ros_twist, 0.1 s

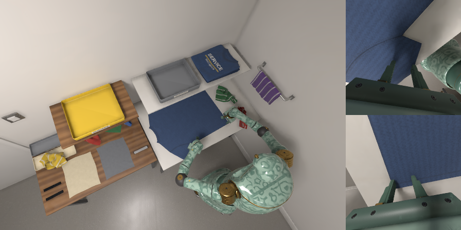R 569 -233 762, 0 0 -100, 100 5 0, 42. L 453 204 762, 0 0 -100, -82 -57 0, 42. Base. Camera 288 619 2344, 32 -24 -92, -45 -89 7

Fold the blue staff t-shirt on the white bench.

right_twist: {linear: {x: 0.001, y: 0.000, z: -0.022}, angular: {x: 0.00, y: 0.00, z: 0.00}}
right_gripper: {position: 0.042}
left_twist: {linear: {x: 0.003, y: 0.001, z: -0.027}, angular: {x: 0.00, y: 0.00, z: 0.00}}
left_gripper: {position: 0.042}
cmd_vel: {linear: {x: 0.000, y: 0.000}, angular: {z: 0.00}}
